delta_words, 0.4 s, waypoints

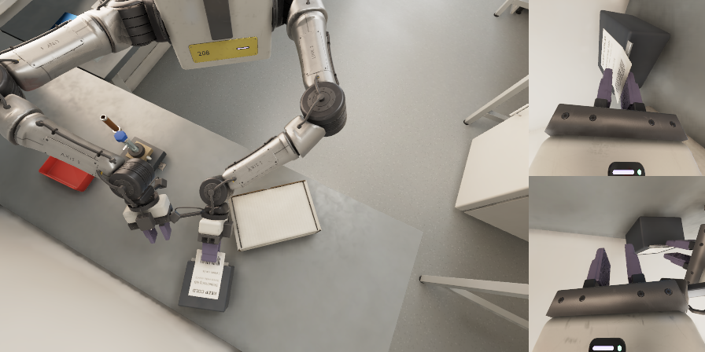R -267 665 68, 14 77 -63, 97 0 23, 27. L -133 681 16, -12 43 -90, 5 90 42, 17. Base. Camera 1570, 1 95 33, 100 -1 0

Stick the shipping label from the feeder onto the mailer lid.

R right 0 L up 2 near 1 close 17 B500500500
